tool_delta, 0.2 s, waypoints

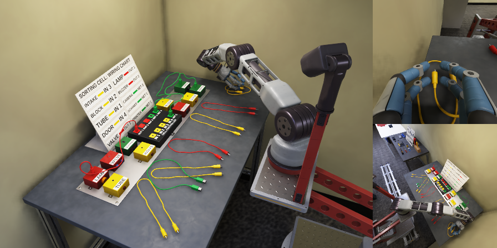R 294 895 1579, 81 54 -24, -29 0 -96, 19, tips 18 -17 147, 18 18 147, -18 17 146, -18 -17 146. Base. Camera 930, -1 60 80, 100 2 0

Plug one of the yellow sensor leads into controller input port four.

R493499504500500500501t500500500i500500500m500500500r500500500 B500500500
